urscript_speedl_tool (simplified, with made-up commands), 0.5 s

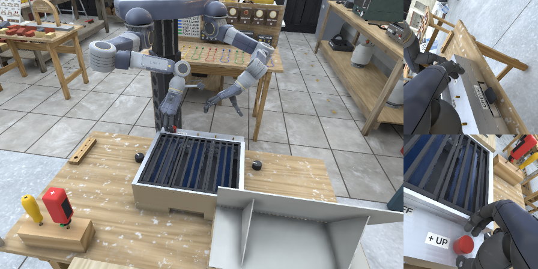R -98 626 873, -1 100 0, -37 0 -93, 38, tips 15 20 125, 24 73 125, 7 73 125, -10 40 66, -22 40 59. L 118 602 939, -5 94 -34, 99 0 -15, 96, tips 15 31 112, 21 -124 112, 4 -125 114, -12 -125 109, -29 -120 89. Base. Camera 761, 2 61 79, 100 -4 0

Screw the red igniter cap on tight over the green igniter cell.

right: speedl(in_tool([-0.002, -0.001, 0.001, 0.01, -0.01, -1.95]), a=5)
right: rq_move(155)
right: set_thumb([0.000, 0.000, 0.000])
right: set_index([0.000, 0.000, 0.000])
right: set_middle([0.000, 0.000, 0.000])
right: set_ring([0.000, 0.000, 0.000])
right: set_little([0.000, -0.002, 0.001])
left: speedl(in_tool([0.000, -0.001, 0.000, 0.00, 0.00, 0.00]), a=5)
left: rq_move(0)
left: set_thumb([0.000, 0.000, 0.000])
left: set_index([0.000, 0.000, 0.000])
left: set_middle([0.000, 0.000, 0.000])
left: set_ring([0.000, 0.000, 0.000])
left: set_little([0.000, 0.000, 0.000])
set_base([0.000, 0.000, 0.000])
